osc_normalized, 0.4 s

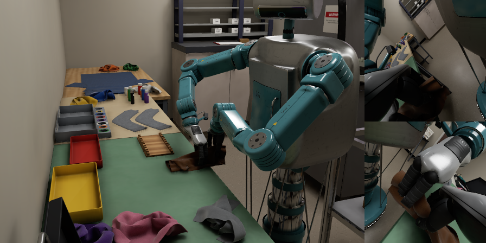R 341 -93 19, 0 3 -100, -4 100 3, 24, tips 15 29 124, 21 68 125, 4 68 124. L 275 -95 44, 0 0 -100, -1 100 0, 6, tips 16 -36 125, 21 -57 125, 4 -58 125. Base. Camera 764 1114 589, -27 -91 -31, -96 28 0

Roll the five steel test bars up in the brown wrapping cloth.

[0.000, 0.000, 0.000, 0.000, 0.000, 0.000, 0.80, -0.006, -0.057, 0.019, 0.002, 0.036, 0.013, -0.001, 0.017, 0.009, 0.000, 0.000, 0.000, 0.000, 0.000, 0.000, 0.88, 0.000, 0.000, 0.000, 0.000, 0.000, 0.000, 0.000, 0.000, 0.000, 0.000, 0.000, 0.000]
